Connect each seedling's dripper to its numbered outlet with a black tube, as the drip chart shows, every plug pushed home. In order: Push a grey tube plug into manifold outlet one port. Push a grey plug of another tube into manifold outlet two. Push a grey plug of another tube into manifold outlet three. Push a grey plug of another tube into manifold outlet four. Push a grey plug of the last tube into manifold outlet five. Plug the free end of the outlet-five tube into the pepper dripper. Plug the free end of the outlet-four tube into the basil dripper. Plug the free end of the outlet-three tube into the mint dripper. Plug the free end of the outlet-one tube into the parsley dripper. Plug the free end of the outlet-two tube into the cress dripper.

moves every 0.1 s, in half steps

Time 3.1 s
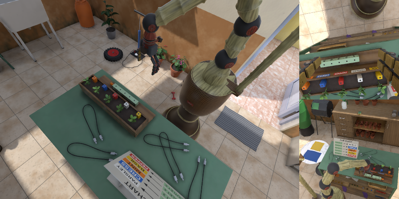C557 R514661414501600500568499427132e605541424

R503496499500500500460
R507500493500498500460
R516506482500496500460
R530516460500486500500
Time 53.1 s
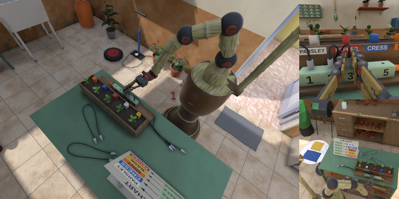C557 R481715406426497433433498574013e570621444

hold
hold
R504510500
R503506499
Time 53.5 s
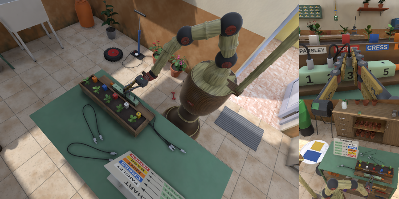C557 R481715406426497433433497574013e570621444

R503500499
R503496499
hold
hold
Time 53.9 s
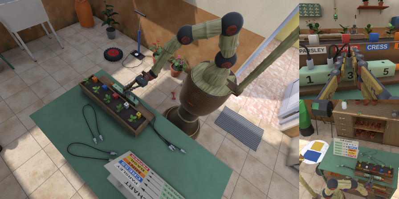C557 R481715406426498433433498574013e570620444

R503498499500500500513
hold
hold
hold
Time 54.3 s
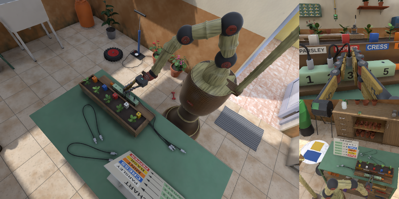C557 R481715406426498433433498574013e570620444

hold
hold
R508494503
R516492512500502500500
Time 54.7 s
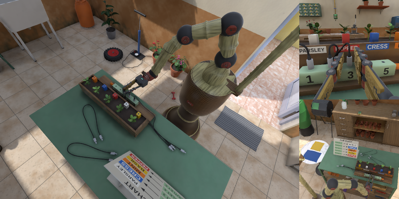C557 R481716406426499433433498574026e570620444

R531488526500506500500
R554476546498512499500
R573462546488516493500
R583446507466520476500
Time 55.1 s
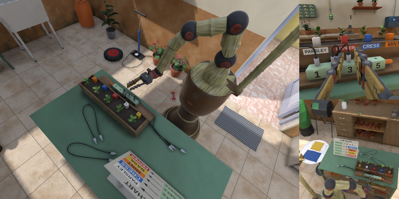C557 R491712414421499439439502579026e577613447

R586436457451522469500
R584436423460524477500
R577440412477524488500
R572444413488522485500
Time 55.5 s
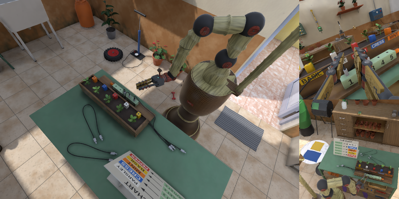C557 R507699402411499454456532584026e588597433

R567448417492518479500
R565450420490512463500
R565454420488508448500
R561454422491502440500
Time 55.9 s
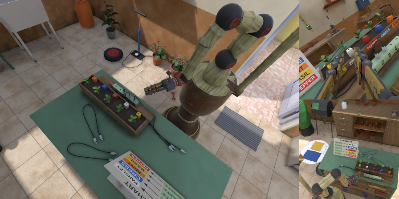C557 R521690386409520463476546585026e606574418

R559458426498496440500
R553460427510490443500
R546460423520482446500
R536460416525478449500
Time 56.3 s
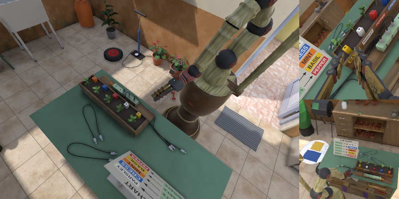C557 R531683372423552462491549587026e627552421

R526460414527478451500
R512464410528480452500
R496466410532484454500
R482470406531492451500
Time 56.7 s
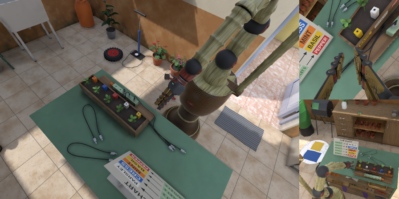C557 R535676353455584469493532595026e626545418

R471474404529500450500
R457480414527508451500
R448484422526516455500
R441484425523516463500
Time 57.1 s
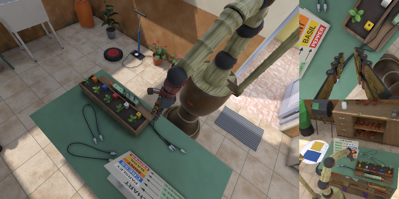C557 R527672334486598489506512599026e606549399

R435486423520514472500
R445488437512508481500
R463492458
R483492482500500500500
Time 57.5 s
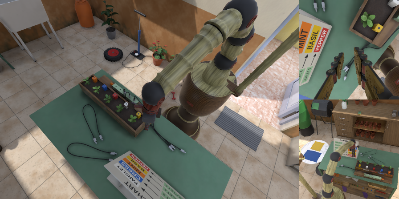C557 R516670320501600500513499599026e590559385

R495492497
hold
hold
hold
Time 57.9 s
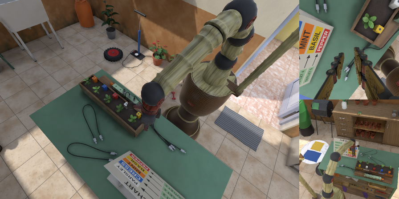C557 R516669320500600500513500599026e589560384

hold
hold
R498498506
R497498505
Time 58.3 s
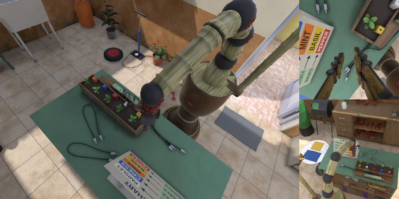C557 R515670320500600500513500599026e589560384

hold
hold
hold
hold
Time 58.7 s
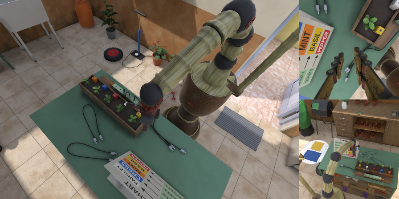C557 R514670320500600500513500599026e589560384

B504497500
B512491500
B520486500
B525482500
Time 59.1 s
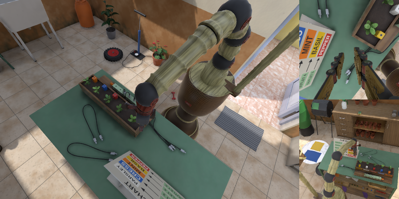C557 R508670319499600500513500599026e583561383

B527480500
B525482500
B519487500
B510493500
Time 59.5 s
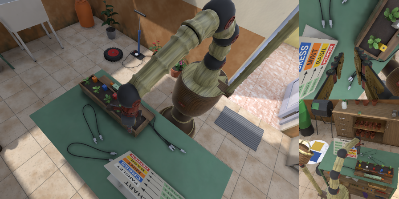C557 R496670318500600500513500599026e572560382

hold
hold
hold
hold
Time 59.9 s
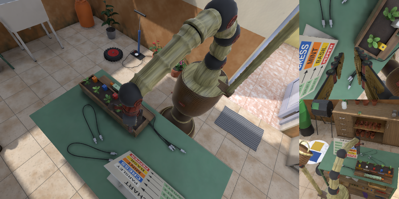C557 R497669318500600500513500599026e571560382

hold
hold
hold
hold
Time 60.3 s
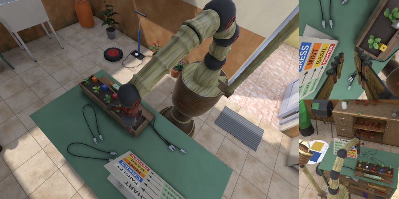C557 R496670317500600500513500599026e571560381

hold
hold
R487498494
R472496485
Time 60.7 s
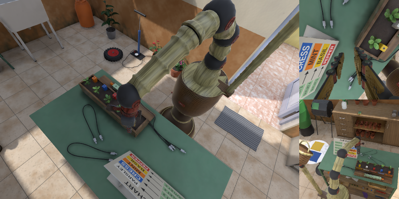C557 R495670316500600500513500599026e570561381

R445496470500502500500
R422494455
R407496446
R401498443
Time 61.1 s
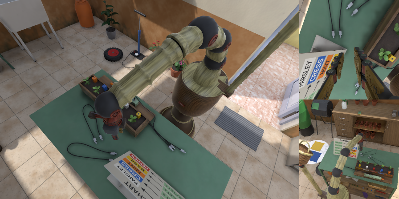C557 R478669306500600501514499599026e559572373

R412524449
R429558460
R458594476
R484614492
